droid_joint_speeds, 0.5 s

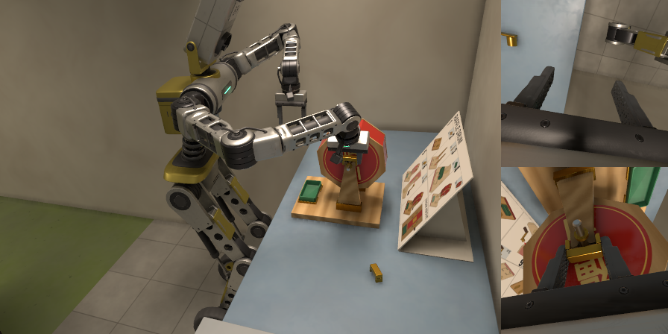R joints 87 46 -82 80 -70 76 -52, 532 -179 210, 6 50 -87, -99 12 1, 43. L joints 113 42 -107 131 -77 78 -12, 310 129 197, -2 0 -100, -99 11 2, 78. Torso joints 382. Base. Camera 546 -1263 808, -25 83 -49, 97 23 -11

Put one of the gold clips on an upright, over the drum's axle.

[0.00, 0.00, 0.00, 0.00, 0.00, 0.00, 0.00, 0.70, 0.00, 0.00, 0.00, 0.00, 0.00, 0.00, 0.00, 0.29, 0.001, 0.000, 0.000, 0.000]
